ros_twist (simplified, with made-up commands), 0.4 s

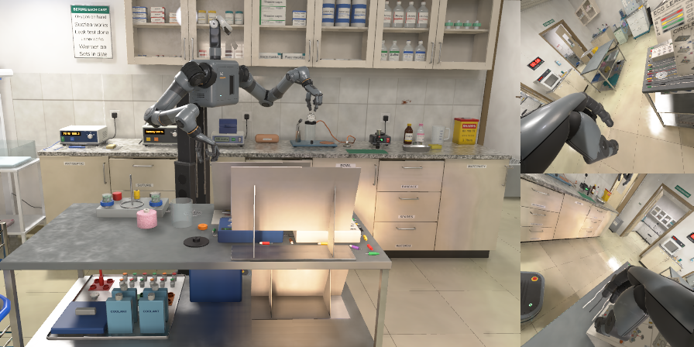R 253 -398 231, -1 0 -100, 68 73 0, 36, tips 17 21 123, 26 73 125, 6 73 124, -13 40 66. L 520 286 432, 1 0 -100, -95 30 -1, 12, tips 17 -27 123, 25 -66 125, 6 -44 75, -13 -40 67. Base. Camera 1360 -2064 656, -43 87 -24, 89 45 2

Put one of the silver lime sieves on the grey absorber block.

right_twist: {linear: {x: 0.194, y: 0.109, z: 0.080}, angular: {x: 0.00, y: -0.01, z: 0.08}}
right_gripper: {position: 0.035}
right_thumb: {thumb_x: 0.000, thumb_y: 0.000, thumb_z: 0.000}
right_index: {index_x: 0.000, index_y: 0.000, index_z: 0.000}
right_middle: {middle_x: 0.000, middle_y: 0.000, middle_z: 0.000}
right_ring: {ring_x: 0.000, ring_y: 0.000, ring_z: 0.000}
left_twist: {linear: {x: 0.000, y: 0.000, z: 0.000}, angular: {x: 0.00, y: 0.00, z: 0.00}}
left_gripper: {position: 0.012}
left_thumb: {thumb_x: 0.000, thumb_y: 0.000, thumb_z: 0.000}
left_index: {index_x: 0.000, index_y: 0.000, index_z: 0.000}
left_middle: {middle_x: 0.000, middle_y: 0.000, middle_z: 0.000}
left_ring: {ring_x: 0.000, ring_y: 0.000, ring_z: 0.000}
cmd_vel: {linear: {x: 0.000, y: 0.000}, angular: {z: 0.000}}
